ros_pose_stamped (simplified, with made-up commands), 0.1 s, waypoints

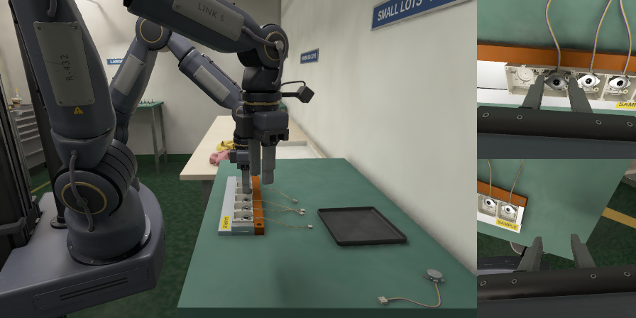R 344 -280 1072, 0 1 -100, 0 -100 -1, 42. L 434 -8 927, -1 -1 -100, -43 -90 1, 35. Base. Camera 106 -736 1259, 37 88 -29, 92 -39 -2
right_pose: {position: {x: 0.3438, y: -0.2795, z: 1.0720}, orientation: {x: -1.000, y: 0.000, z: 0.002, w: 0.004}}
right_gripper: {position: 0.0416}
left_pose: {position: {x: 0.4341, y: -0.0078, z: 0.9268}, orientation: {x: 0.975, y: -0.221, z: -0.003, w: 0.003}}
left_gripper: {position: 0.0348}
base: {forward: 0.0000, left: 0.0000, turn_left: 0.000}

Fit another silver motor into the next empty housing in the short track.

right_pose: {position: {x: 0.3438, y: -0.2795, z: 1.0720}, orientation: {x: -1.000, y: 0.001, z: 0.002, w: 0.006}}
left_pose: {position: {x: 0.4340, y: -0.0083, z: 0.9269}, orientation: {x: 0.976, y: -0.217, z: -0.003, w: -0.001}}
left_gripper: {position: 0.0388}
base: {forward: 0.0000, left: 0.0002, turn_left: 0.001}
